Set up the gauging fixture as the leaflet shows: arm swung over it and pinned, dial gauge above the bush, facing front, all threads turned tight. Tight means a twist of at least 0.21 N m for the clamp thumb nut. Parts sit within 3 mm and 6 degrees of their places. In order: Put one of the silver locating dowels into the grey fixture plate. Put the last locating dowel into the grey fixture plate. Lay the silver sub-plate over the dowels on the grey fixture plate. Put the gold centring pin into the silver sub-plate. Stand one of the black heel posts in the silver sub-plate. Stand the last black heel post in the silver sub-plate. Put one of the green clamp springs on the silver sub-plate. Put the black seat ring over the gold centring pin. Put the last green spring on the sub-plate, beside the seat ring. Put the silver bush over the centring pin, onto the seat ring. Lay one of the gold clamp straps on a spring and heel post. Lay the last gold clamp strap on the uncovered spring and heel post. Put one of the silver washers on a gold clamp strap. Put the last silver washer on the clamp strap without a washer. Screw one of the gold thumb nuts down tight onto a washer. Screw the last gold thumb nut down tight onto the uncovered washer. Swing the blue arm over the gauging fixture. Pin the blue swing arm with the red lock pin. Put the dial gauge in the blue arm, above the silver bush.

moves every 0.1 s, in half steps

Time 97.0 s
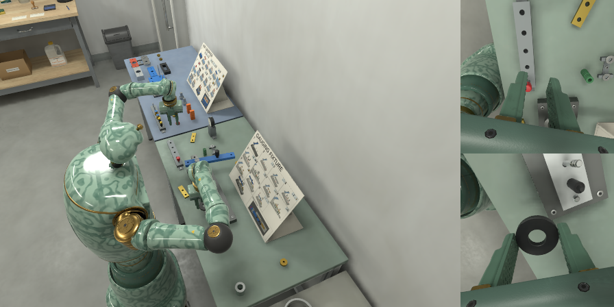C545 R467774447500600500598500521047e486718377 L422762564500600500599500511024e354727580

R506490605
R525526596
R537556584
R534582561
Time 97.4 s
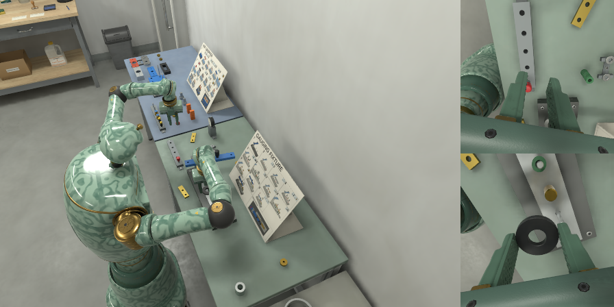C545 R471778468499600499598501521047e487719397 L422762564500600500599500511024e354727580

R524590539
R513562519
hold
hold
